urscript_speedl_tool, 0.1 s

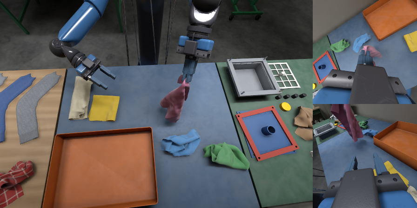R -176 535 325, 81 38 -44, -48 0 -88, 50. L 126 395 263, -10 76 -65, -81 31 49, 3. Base. Camera 704, 5 92 39, 100 -6 0

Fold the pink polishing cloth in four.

speedl(in_tool([0.000, 0.000, 0.000, 0.00, 0.00, 0.00]), a=5) # right
rq_move(119) # right
speedl(in_tool([0.097, 0.059, -0.029, 0.00, 0.03, 0.69]), a=5) # left
rq_move(239) # left
set_base([0.000, 0.000, 0.00])
